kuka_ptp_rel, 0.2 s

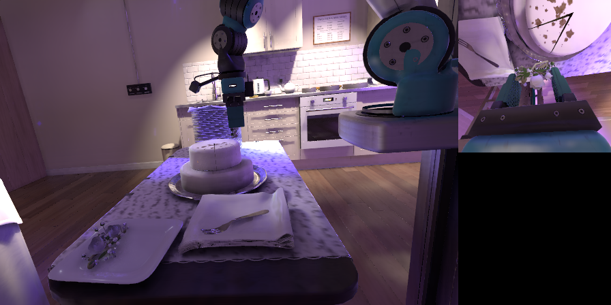R joints 31 19 130 0 32 -32, 522 -277 190, 0 -1 -100, 2 -100 1, 56. Torso joints 653. Camera 492 341 266, 9 -96 -25, -99 -7 -9

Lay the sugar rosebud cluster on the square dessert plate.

PTP_REL {A1 -7.23, A2 1.12, A3 -1.26, A4 -0.26, A5 0.10, A6 8.08}
GRIP(55.1)
